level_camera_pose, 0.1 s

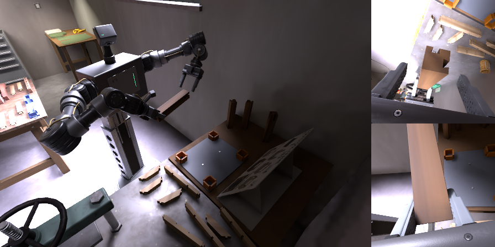R -160 559 773, 43 70 58, 79 2 -62, 44. L -14 503 954, -41 76 -50, 79 2 -61, 80. Base. Camera 1801, -3 63 78, 100 4 0
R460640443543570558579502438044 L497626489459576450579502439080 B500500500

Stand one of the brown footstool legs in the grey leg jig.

R460640443543569558579502438034 L494631484458576451578503437080
